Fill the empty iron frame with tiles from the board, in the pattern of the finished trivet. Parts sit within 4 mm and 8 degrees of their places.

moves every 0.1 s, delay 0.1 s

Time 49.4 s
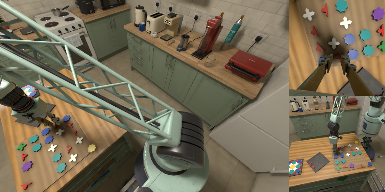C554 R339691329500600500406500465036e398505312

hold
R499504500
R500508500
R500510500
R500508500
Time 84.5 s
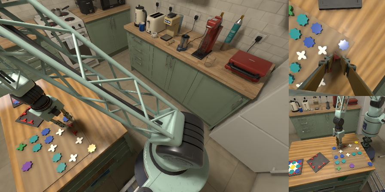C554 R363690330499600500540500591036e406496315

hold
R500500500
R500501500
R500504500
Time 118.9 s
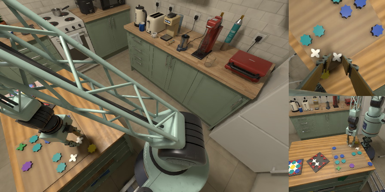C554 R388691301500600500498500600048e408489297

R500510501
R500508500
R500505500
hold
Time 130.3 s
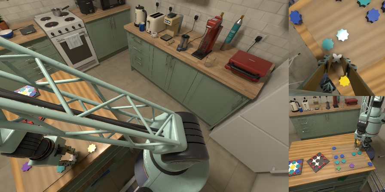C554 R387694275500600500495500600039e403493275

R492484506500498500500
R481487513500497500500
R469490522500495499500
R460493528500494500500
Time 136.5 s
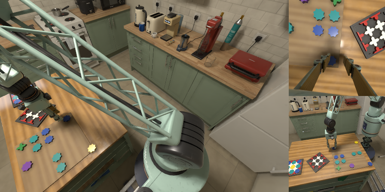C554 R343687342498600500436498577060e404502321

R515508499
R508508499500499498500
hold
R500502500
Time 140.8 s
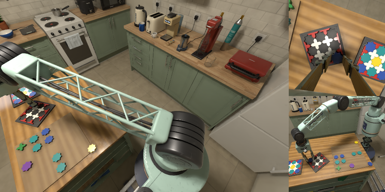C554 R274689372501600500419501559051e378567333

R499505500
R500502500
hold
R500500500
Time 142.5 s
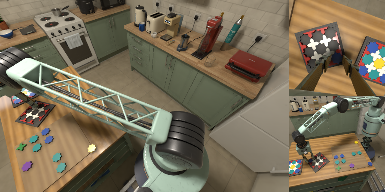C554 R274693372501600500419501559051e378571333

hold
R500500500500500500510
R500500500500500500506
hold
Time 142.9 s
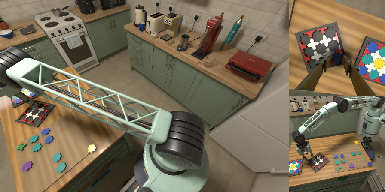C554 R274693372501600500419501559051e378571333

hold
R500499500
R500494500
R501489498500500500503
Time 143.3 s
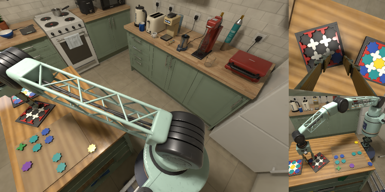C554 R274693372501600500419501559057e378571333

R505486492
R509487483500499500500
R516488470500498500500
R522489459500497499500
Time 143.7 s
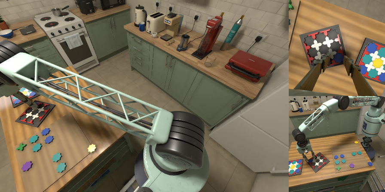C554 R275688369500600500419500558060e379562331

R525492453500497499500
R526494451500497499500
R527497450499497499500
R528497449
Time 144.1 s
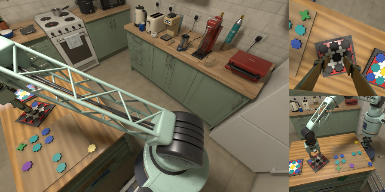C554 R285685351499600501417499555060e382539320

R527500450499498498500
R527501450499497498500
R526503450499497498500
R526503451499497498500
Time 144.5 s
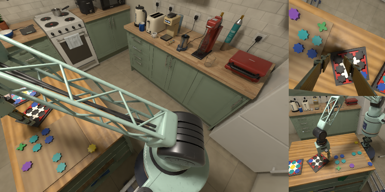C554 R296685330499600501415499552060e386525309

R523505456499497499500
R520507463499497499500
R516507471
R512508477498498498500
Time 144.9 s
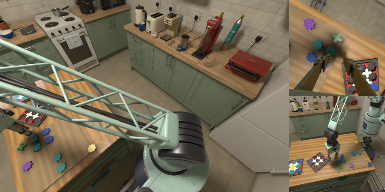C554 R307687309499600501412498548060e388516296

R507509485
R504508492
R502505497
hold
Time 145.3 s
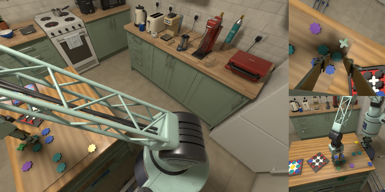C554 R310690304500600500412500547060e387517294

hold
R500500500500500500500
R500500500
hold
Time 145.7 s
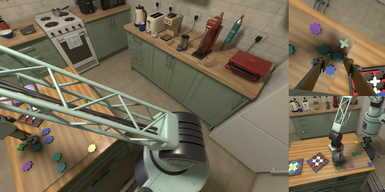C554 R310690304500600500412500547060e387517294

hold
R500504500
R500507500
R499509500
R499507500
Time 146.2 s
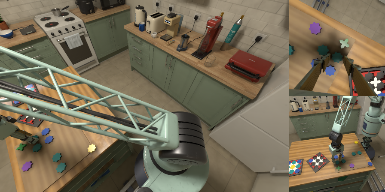C554 R310692304500600500412500547060e387518294

R500504500
hold
hold
R500500500500500500480
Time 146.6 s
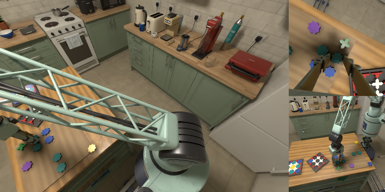C554 R310694304500600500412500547060e386519294

hold
hold
hold
hold
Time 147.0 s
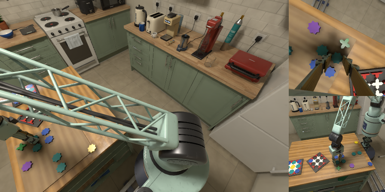C554 R310694304500600500412500547051e386519294

hold
R499493500
R499486502
R495483508500501500500
R489486516500502500500
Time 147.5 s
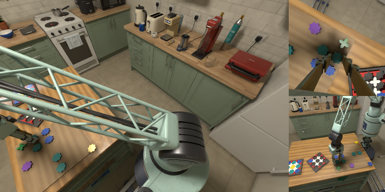C554 R309689305499600500412499547051e387517295

R480489527500502499500
R474491535500503500500
R469494542500503500500
R468497544500503501500
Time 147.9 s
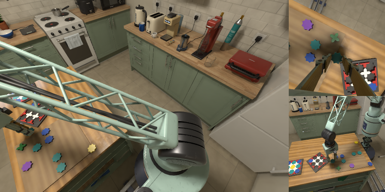C554 R301686316501600500414501550051e386520300

R467498544500503502500
R468499544501503502500
R468500545502503502500
R468502544502503502500
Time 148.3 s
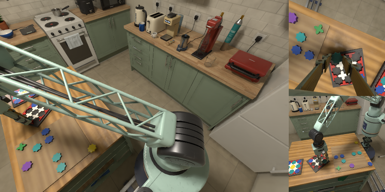C554 R288684335502600499416502554051e382533311

R470503541501503502500
R472504537501503502500
R476506531501503503500
R481507526
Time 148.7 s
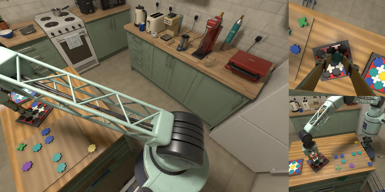C554 R276685351502600498418502557051e378551320

R486507518501501502500
R490507512
R495508506
R498507503
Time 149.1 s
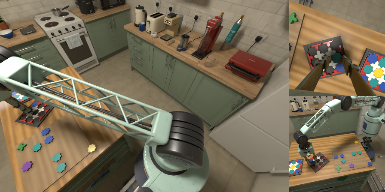C554 R271688358501600499419501558051e376564325

R500506500
R500504500
hold
hold
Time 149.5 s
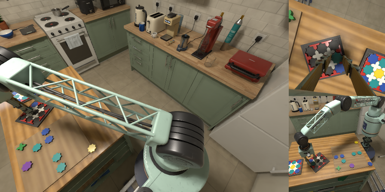C554 R270690359500600499419500558051e376565325

hold
R500501499500501500500
R500501499500501499500
R500502499
R500503500
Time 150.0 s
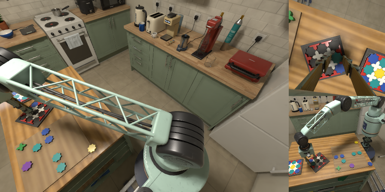C554 R270690358501600499419501559051e376566325

R500504500
R500504500
R500504500
R500503500
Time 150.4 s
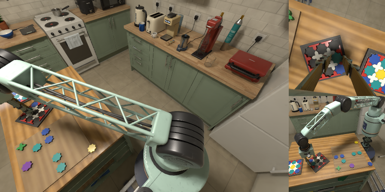C554 R270692358501600499419501559051e376567325

R500502500
hold
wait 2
R500500500500500500510
R500500500500500500507
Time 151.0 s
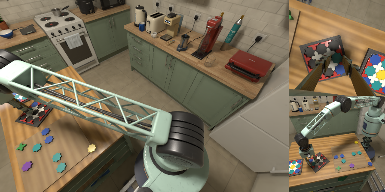C554 R270693358501600499419501559051e375568325

hold
hold
hold
hold
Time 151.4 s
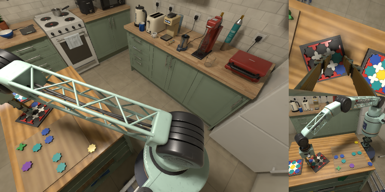C554 R270693358501600499419501559058e375568325

R500497500
R500491500
R504486497500501500503
R511485492
R520487484500502500500
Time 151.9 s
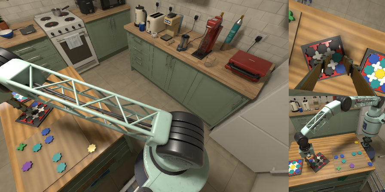C554 R271689357500600499420501560058e377561324

R530489476500503500500
R538491470500503499500
R542493467500503499500
R545496465500503499500
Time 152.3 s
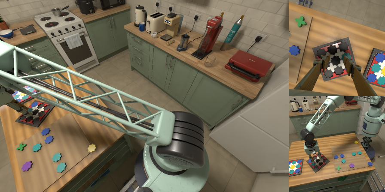C554 R282686349499600500422500562061e381542320

R547497464500503498500
R546499464499503498500
R545502464499503497500
R543504466499503497500
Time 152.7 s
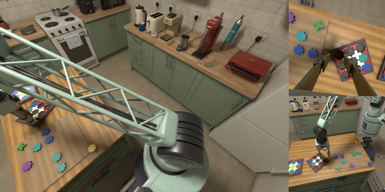C554 R304685332498600501425498566061e390518310

R539505469499503498500
R533508473499503498500
R526509479
R518510485499502498500
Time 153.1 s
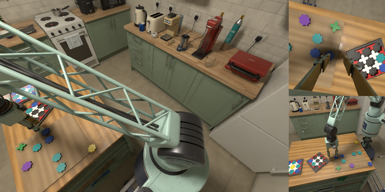C554 R318686321498600501428498569061e393511305

R511509491
R506507496
R502505499499500498500
R500502500
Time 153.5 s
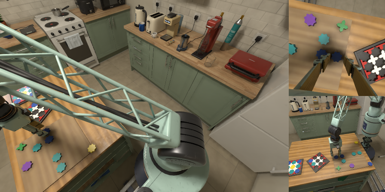C554 R323690316499600501429499570061e393510302

hold
hold
hold
R500504500
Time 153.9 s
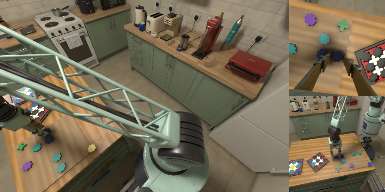C554 R324690316500600500429500570061e392511303

R500507500
R499509500
R499507500
R500505500
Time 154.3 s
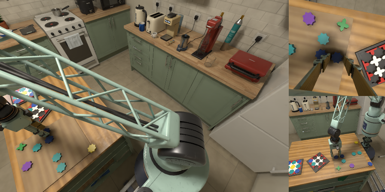C554 R323693317500600500429500570061e391513303

hold
hold
R500499500500500500479
hold
R500500500
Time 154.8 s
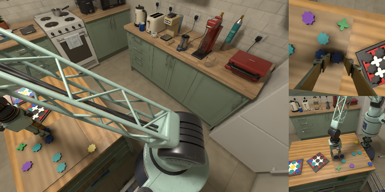C554 R323694317500600500429500570061e391513303

hold
hold
hold
R500494500
R499487500
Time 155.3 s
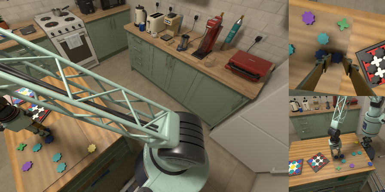C554 R323694317500600500429500570051e391513303

R493483503500499500500
R484485508500498500500
R472488514500497500500
R463490518500497500500
